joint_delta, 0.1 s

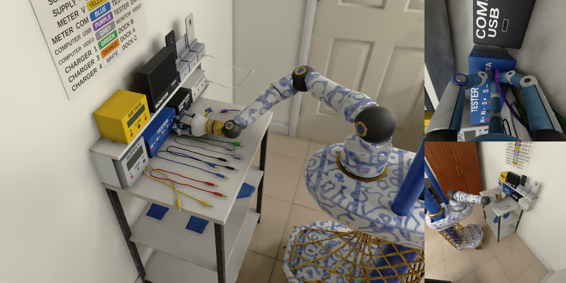R joints 47 91 62 95 -15 -51 140, 776 -31 860, 99 -2 -16, -14 37 -92, 8, tips 0 -13 144, 8 10 144, -9 5 143. Torso joints 513. Base. Camera 180 912 1749, 31 -67 -67, -92 -38 -4

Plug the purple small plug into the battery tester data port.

R506497500510501496499527t500486503i515504503m487507504 B500500500
